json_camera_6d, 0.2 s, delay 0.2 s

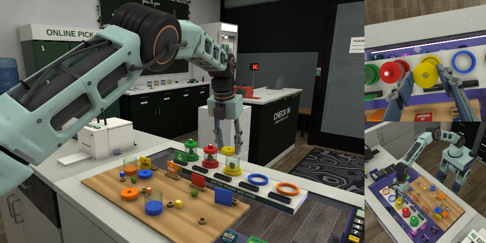R 159 83 848, 16 87 47, 82 14 -55, 51. Base. Camera 420, -1 -97 -25
{"arm": {"position": [0.159, 0.083, 0.848], "rotation": [0.546, -0.473, 0.692, 0.822, 0.141, -0.552], "gripper": 0.051}, "base": [0.000, 0.000, 0.000]}

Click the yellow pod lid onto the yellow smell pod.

{"arm": {"position": [0.174, 0.082, 0.850], "rotation": [0.575, -0.475, 0.667, 0.798, 0.143, -0.586], "gripper": 0.041}, "base": [0.000, 0.000, 0.000]}
